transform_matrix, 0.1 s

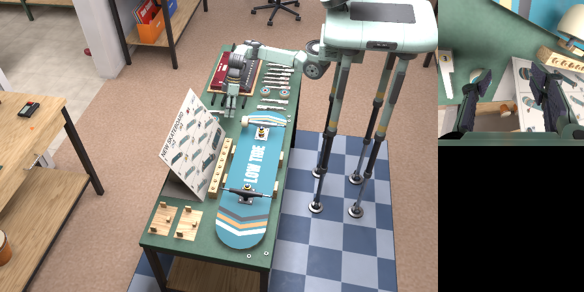R 613 336 106, 12 41 -91, -37 86 34, 64. Base. Camera 243 1694 1346, 21 -66 -72, -97 -23 -7
matrix: -0.921 -0.372 0.117 0.613 -0.297 0.864 0.407 0.336 -0.252 0.340 -0.906 0.106; gripper: 0.064
base: 0.000 0.000 0.000

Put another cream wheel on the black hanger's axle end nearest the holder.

matrix: -0.867 -0.423 0.265 0.623 -0.298 0.864 0.406 0.328 -0.400 0.273 -0.875 0.100
